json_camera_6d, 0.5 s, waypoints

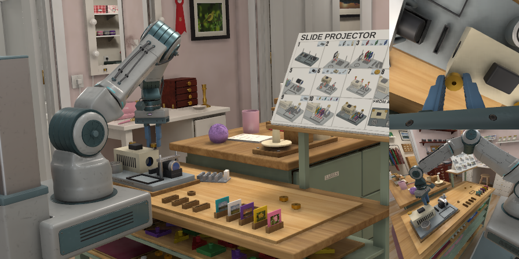R -142 48 1997, 6 98 17, -96 1 27, 25. Base. Camera 505, -5 -98 -17
{"arm": {"position": [-0.142, 0.048, 1.997], "rotation": [-0.267, 0.176, -0.947, -0.962, 0.009, 0.273], "gripper": 0.025}, "base": [0.000, 0.000, 0.000]}

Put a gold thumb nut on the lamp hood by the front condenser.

{"arm": {"position": [-0.142, 0.053, 1.997], "rotation": [-0.469, 0.174, -0.866, -0.881, -0.030, 0.472], "gripper": 0.015}, "base": [0.000, 0.000, 0.000]}
